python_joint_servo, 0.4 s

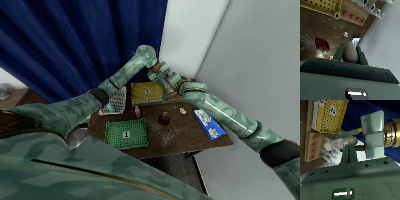R joints 62 14 -72 101 35 -62 -58, 541 103 271, 66 59 -47, -3 64 77, 2. L joints 50 22 -31 88 97 -107 -72, 561 111 229, 18 -54 -82, 57 -62 54, 36. Torso joints 358. Base. Head 24 53. Camera 127 30 637, 56 24 -79, 40 -92 0
right.servo_j([1.075, 0.250, -1.260, 1.757, 0.609, -1.087, -1.010])
right.gripper.move(0.002)
left.servo_j([0.878, 0.386, -0.539, 1.532, 1.689, -1.860, -1.254])
left.gripper.move(0.036)
torso.move(0.358)
base.move(0.000, 0.000, 0.000)
head.move(0.414, 0.918)

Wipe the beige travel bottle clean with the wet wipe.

right.servo_j([1.015, 0.334, -1.279, 1.769, 0.538, -0.979, -1.040])
left.servo_j([0.880, 0.386, -0.538, 1.530, 1.706, -1.861, -1.257])
left.gripper.move(0.031)
